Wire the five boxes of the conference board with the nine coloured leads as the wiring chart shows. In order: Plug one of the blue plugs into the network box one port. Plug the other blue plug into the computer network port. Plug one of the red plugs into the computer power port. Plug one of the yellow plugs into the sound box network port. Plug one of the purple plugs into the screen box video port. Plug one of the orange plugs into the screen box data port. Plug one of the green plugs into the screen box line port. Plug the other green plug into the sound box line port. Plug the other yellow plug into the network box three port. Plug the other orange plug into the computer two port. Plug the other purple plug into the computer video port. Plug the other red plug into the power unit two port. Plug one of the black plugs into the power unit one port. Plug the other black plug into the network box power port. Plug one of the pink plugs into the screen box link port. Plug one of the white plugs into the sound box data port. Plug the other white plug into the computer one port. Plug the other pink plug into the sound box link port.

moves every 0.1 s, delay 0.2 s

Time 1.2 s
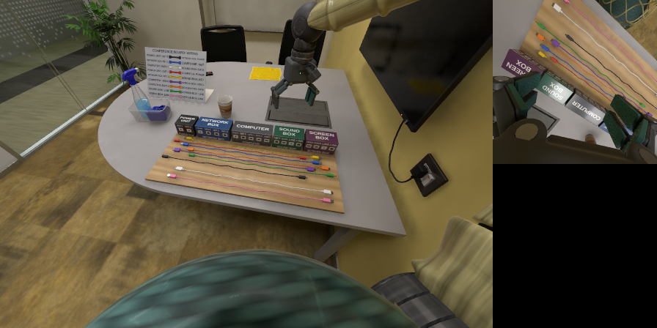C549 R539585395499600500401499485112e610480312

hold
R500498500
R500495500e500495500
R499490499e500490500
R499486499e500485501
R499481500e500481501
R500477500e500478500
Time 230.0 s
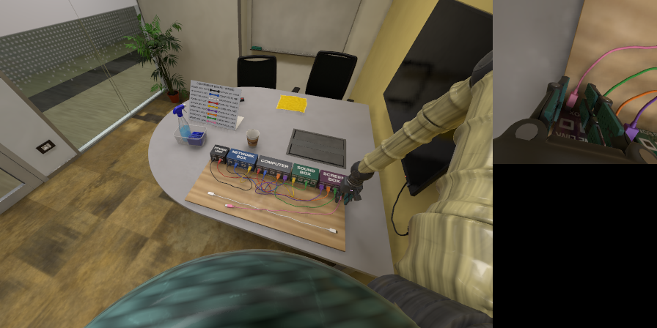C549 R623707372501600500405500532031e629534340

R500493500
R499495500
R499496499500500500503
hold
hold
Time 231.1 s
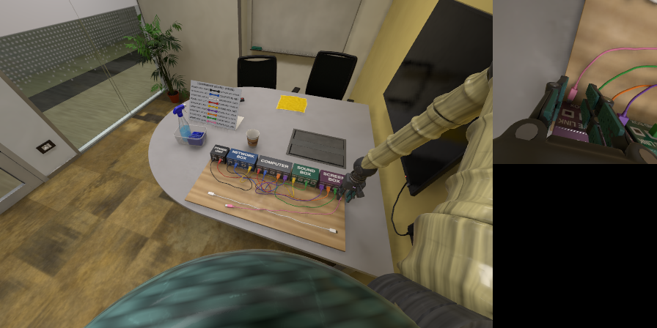C549 R623701372500600500405500532034e630529337

R500501500500501500489
R500503501500502500500
R499504501500503500500
R499504502500503500500e503505500
R500505502500503500500e505507499
R500505501500503500500e501506502
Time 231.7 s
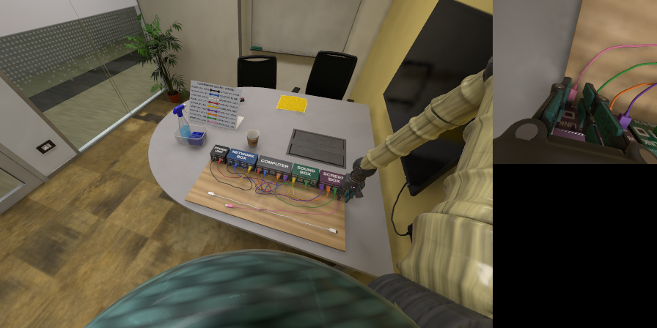C549 R623703372500600500407500536023e630530338

R500505501500502500500e499505503
R500504502500503500500e499505503
R500504502500503500500e499506503
R499504501e498504503
R499505500e499506503
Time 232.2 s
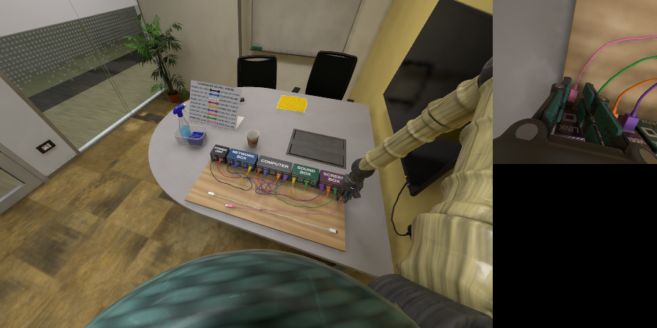C549 R623706373500600499409500541023e631533338

R499505500e499504503
R499505500e498504503
R500504500e498504503
R500504499
R499505499
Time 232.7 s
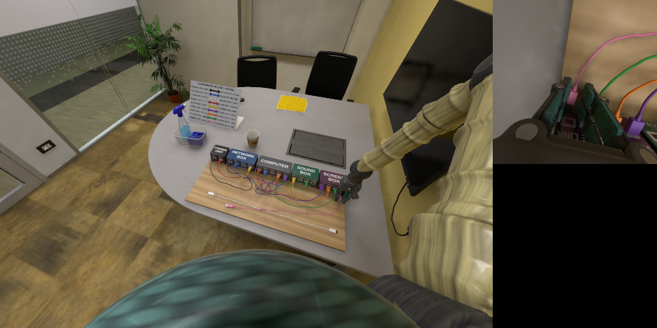C549 R623709373500600499409500541023e630536340

R499505499
R500502500
hold
hold
R499500500500500500477
R499500500
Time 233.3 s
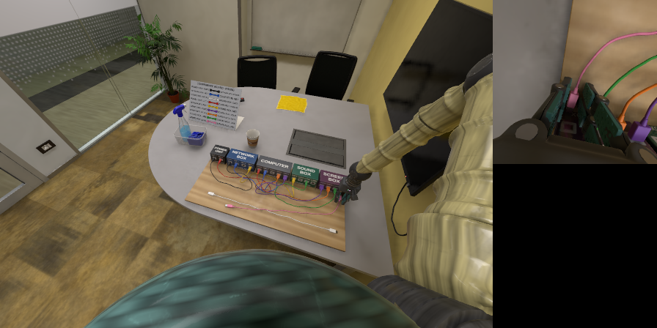C549 R623711373500600500409500541023e629538341

hold
hold
hold
hold
R498487497
R497473494
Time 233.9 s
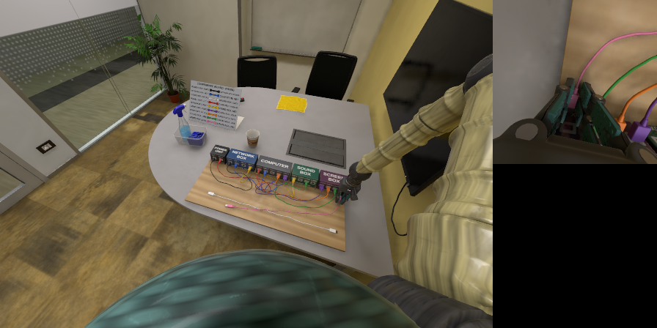C549 R623711373500600500409500541014e629538341

R497464490500497500500
R499466488500494500500e506471481
R501486495500494500500e508490488
R503509504499496500500e508511499
R503516507499498500500e505516504
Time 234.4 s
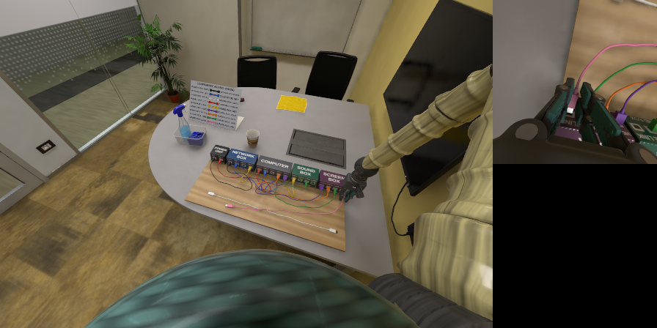C549 R622700370500600500408500538014e630525336

R502511505e502510503
R500504502e500505502
R498500500e499502502
R498499500e499500501
Re500501500
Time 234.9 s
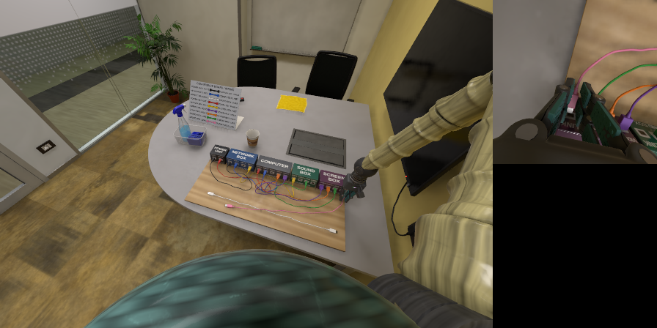C549 R623703371500600499406500533014e631530336

hold
R500500500
hold
hold
R499499502
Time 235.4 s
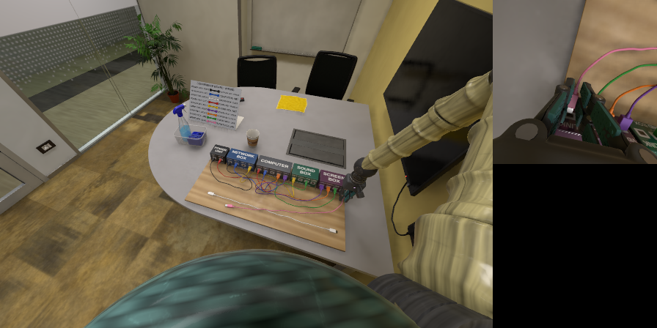C549 R623703372500600500406500533014e631530336

R500499504
R501499505
R501499505
R501499504
R502500505
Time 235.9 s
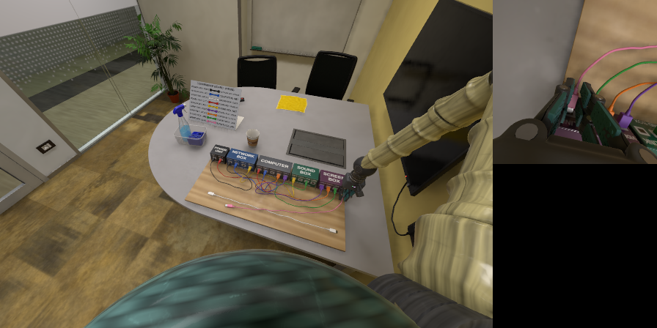C549 R624703373500600500406500533014e632531336

R502500507
R503500508
R504500510
R504500512e500501501
R500501501500500500500
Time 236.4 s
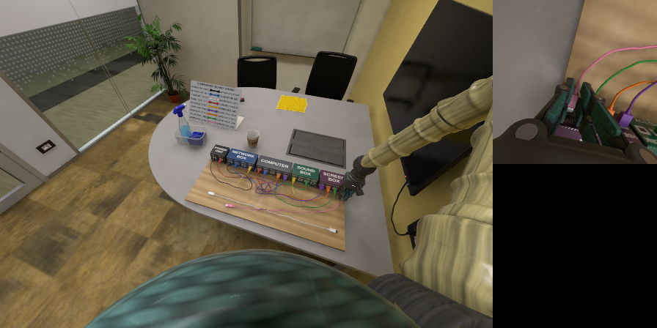C549 R624702374499600498406500533014e635532335

R499501499502500499500
hold
R499498500500500500500
hold
hold
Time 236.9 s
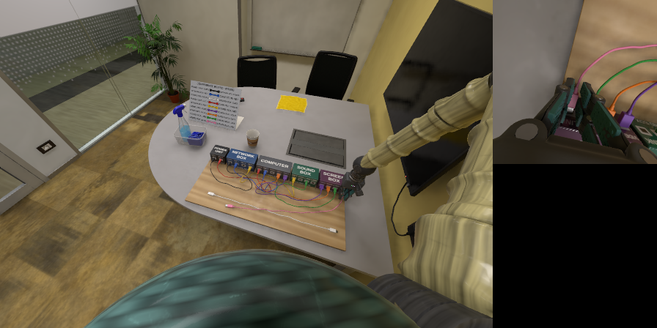C549 R624703374500600499406500534014e632532336

R499500498502499499500
R498499497
R497498497
hold
hold
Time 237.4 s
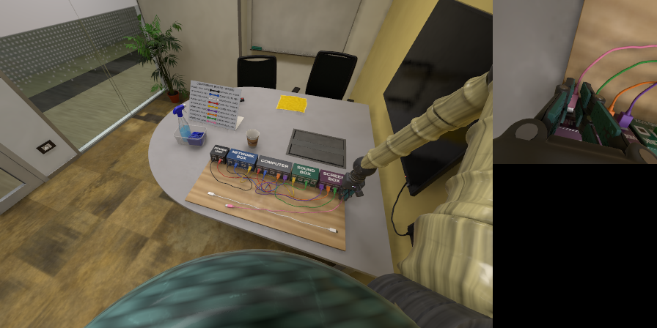C549 R623703374500600501406500533014e631531337

hold
hold
hold
hold
hold
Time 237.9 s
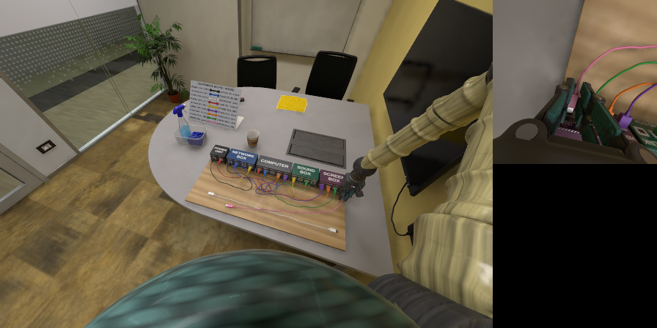C549 R624703373500600501406500533014e631531337

R500500499
hold
hold
hold
R500499500500500499500
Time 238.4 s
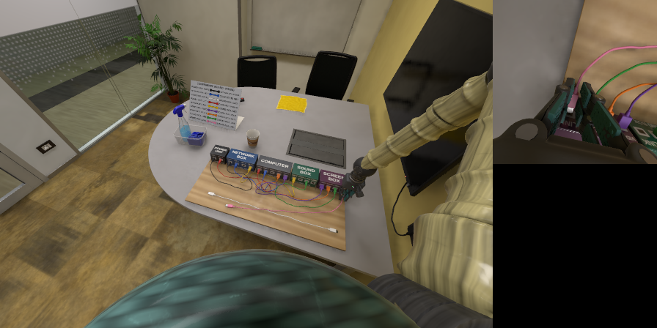C549 R624703373500600501406500533014e631531337

R500498501500500498500
R499498501500499497500
R499499501
R500499502
hold
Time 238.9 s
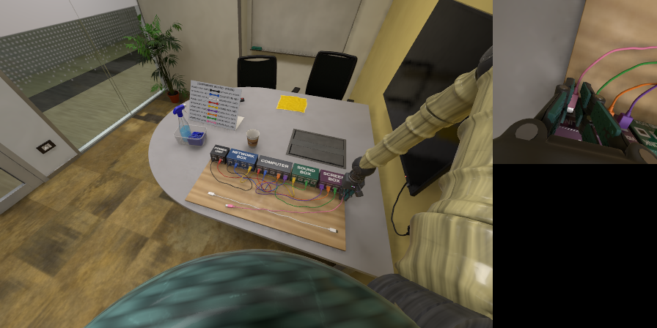C549 R624703374503600501405503532014e627529340

R501499502
hold
R499499502
R500499503
R500499504
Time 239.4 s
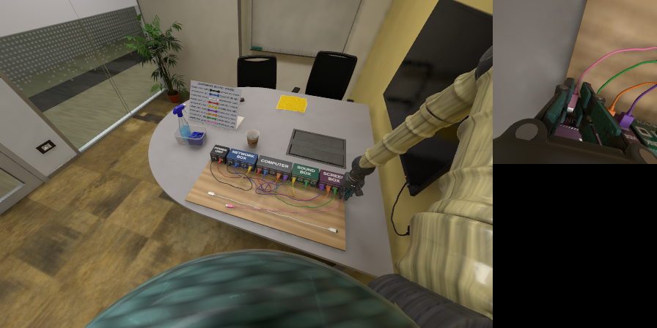C549 R624702374503600500405503532014e627530340

R500500500500500500500
R499500500501500500500
hold
hold
hold
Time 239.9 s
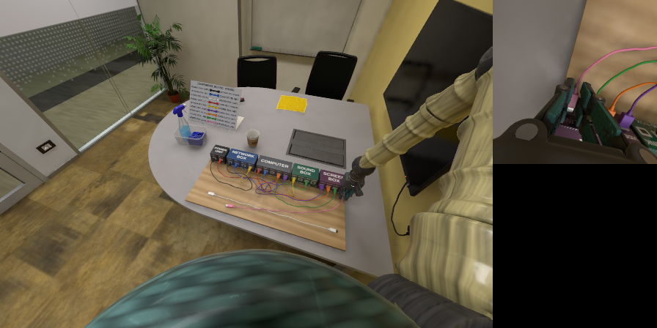C549 R624703374503600501405503532014e627530340

R500499500
hold
R500499502
R500499504500501500500
R501499506
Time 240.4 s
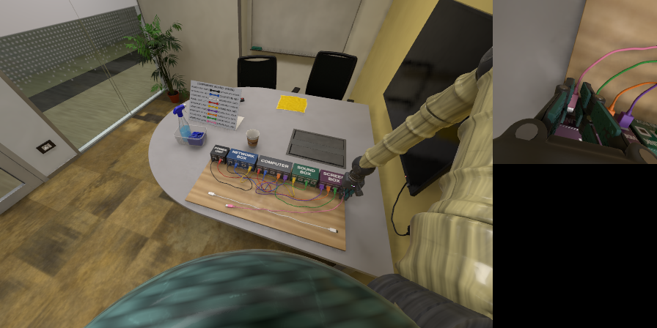C549 R624703374503600500405503532014e627530340

R502499508
R503499511
R500500501500500500500
R499501499501500500500
hold
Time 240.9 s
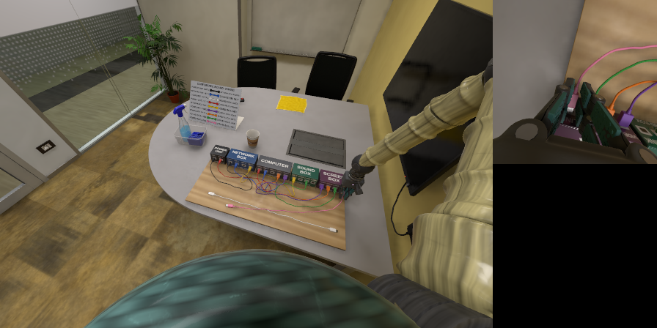C549 R624702375502600498406503533014e631531338

R499499499
hold
hold
R499500499501500500500
R498499498501499499500
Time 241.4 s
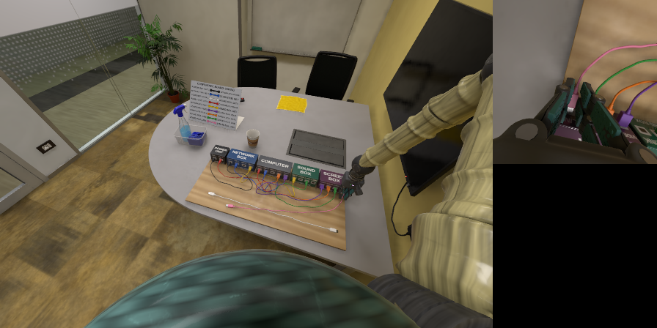C549 R624702375502600499406502533014e629531339

R498498496501499499500
R498498496
hold
hold
hold
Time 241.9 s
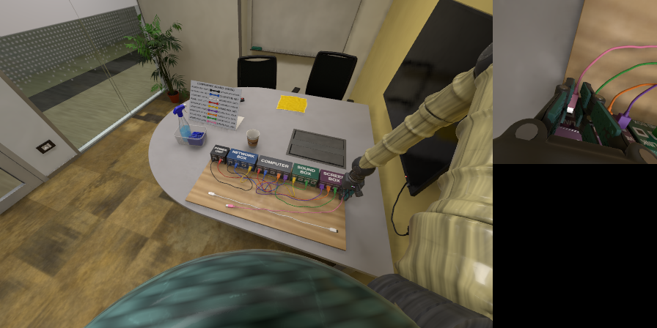C549 R624702373503600501405503532014e626529340

R499500500
hold
hold
R500501501500500501500
R500502501
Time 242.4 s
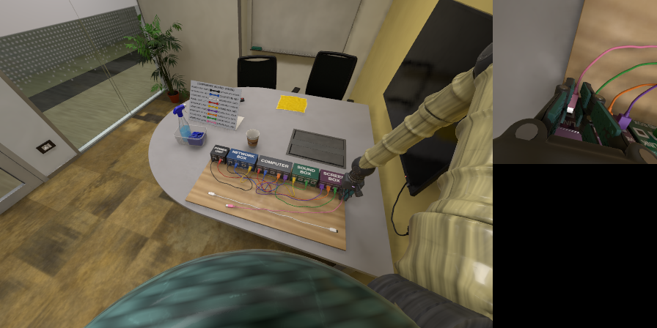C549 R624702373503600501405503532014e626529340

R501501501500500501500
R500500502
R499499502
R500499502
hold
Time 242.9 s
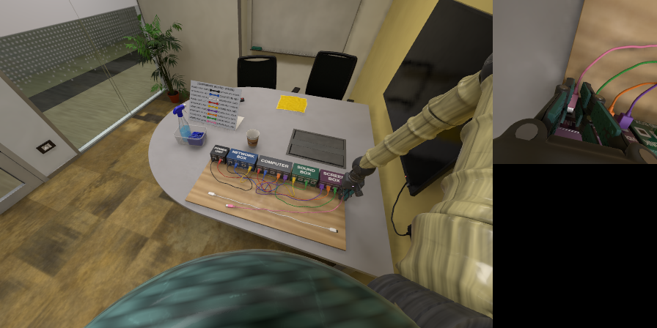C549 R624703374501600500405501532014e629531338

R500500501
R500500502
R500499502
R501499502
R501499502
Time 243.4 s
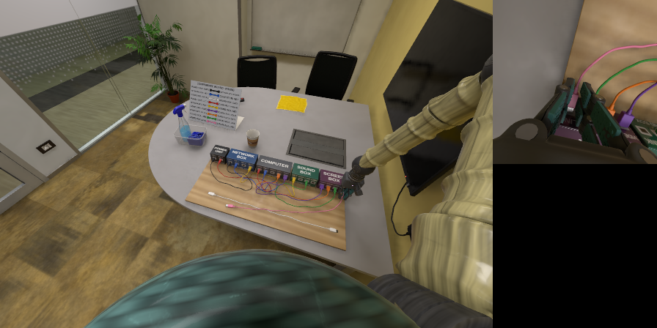C549 R624703375502600500405501532014e630531338

hold
hold
R501499503
R501500503
R501500503
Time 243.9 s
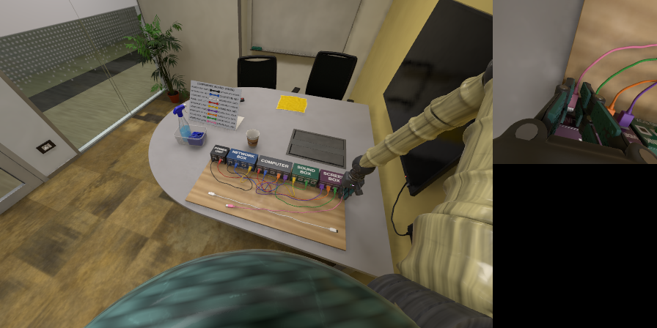C549 R624703376501600500405501532014e631532338

R501500504
R501500505
R502500506
R502500505
R502500506
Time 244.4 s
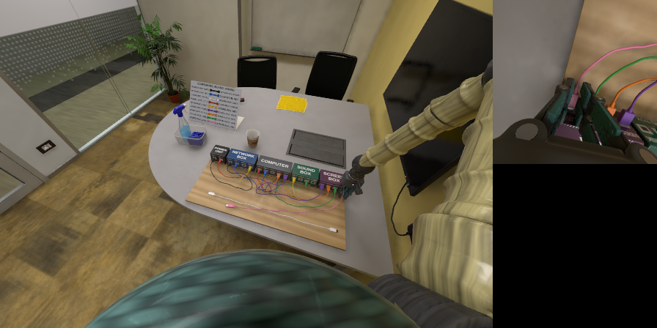C549 R625703377501600500405501532014e631532338

R502500506
R502500507
R502500508
R503500508
hold
